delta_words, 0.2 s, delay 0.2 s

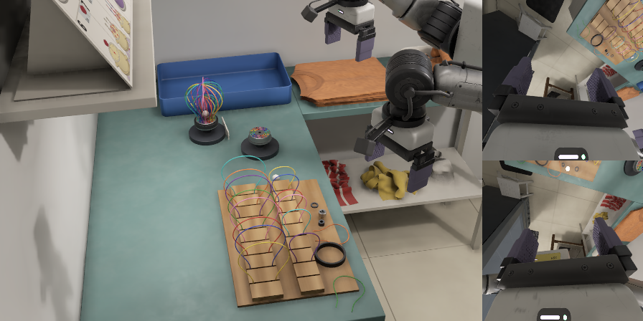R 216 615 1231, 0 100 0, -53 0 85, 94. L 244 648 831, 0 100 0, -53 0 85, 94. Base. Camera 1976, -2 60 80, 100 3 0

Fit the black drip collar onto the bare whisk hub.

R right 1 tipaway 0 L right 1 tipaway 0 B528488546
